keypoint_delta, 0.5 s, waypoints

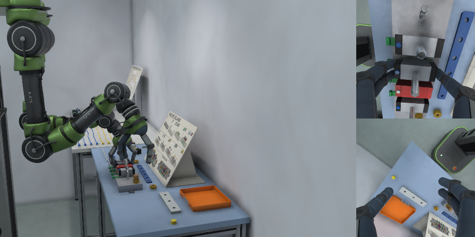R -148 411 1283, 0 100 0, -88 0 47, 85, tips 0 -52 145, 12 51 146, -12 51 146. L -265 588 1750, 0 100 0, 95 0 30, 68, tips 0 43 145, 12 -43 147, -12 -43 147. Base. Camera 1453, 0 21 98, 100 0 0

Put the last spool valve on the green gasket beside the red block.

R500500500504500499496500503t500500500i500501500m500501500 L500502500486500496514500504t500483498i500515499m500515499 B500500500
